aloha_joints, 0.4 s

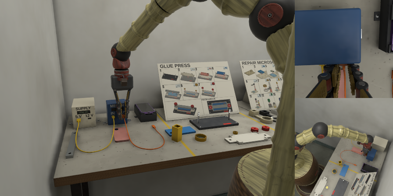R joints -27 33 18 75 0 53 32, 644 310 901, 0 0 -100, -9 -100 0, 15. Torso joints 164. Camera -236 524 1235, 90 -34 -28, -35 -94 0
[-0.468, 0.575, 0.309, 1.316, -0.003, 0.933, 0.561, 0.11, 0.164]

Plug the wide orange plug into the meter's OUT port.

[-0.470, 0.568, 0.311, 1.323, -0.003, 0.931, 0.561, 0.20, 0.164]
